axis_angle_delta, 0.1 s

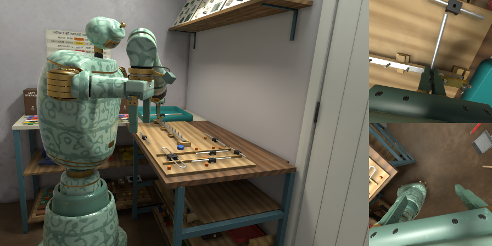R 412 -390 271, 0 0 -100, 0 -100 0, 110. L 243 562 105, 1 0 -100, -50 87 0, 6. Base. Camera 614 -1061 440, -11 97 -23, 99 13 6

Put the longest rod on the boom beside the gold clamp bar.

right position: 0.0 0.0 0.0
left position: 0.0 0.0 -0.5; rotation: 0.02 -0.06 -1.00 0.4; gripper: 0.0
base: 0.0 0.0 0.0
